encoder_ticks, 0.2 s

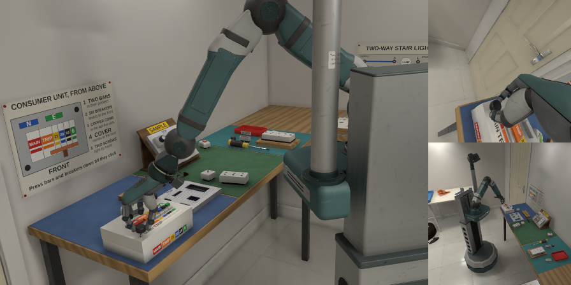R joints -84 40 109 -7 -2, 109 575 93, 2 1 -100, 8 100 1, 8, tips 14 31 123, 15 65 125, 7 45 63. Torso joints 689. Base. Camera -791 500 586, 94 -13 -31, -15 -99 -6
1095,2507,3289,1968,2027,8,14,31,123,15,65,125,7,45,63,689,0,0,2048

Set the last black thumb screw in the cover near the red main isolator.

1095,2512,3280,1977,2027,0,17,48,118,18,47,119,7,45,63,689,0,0,2048
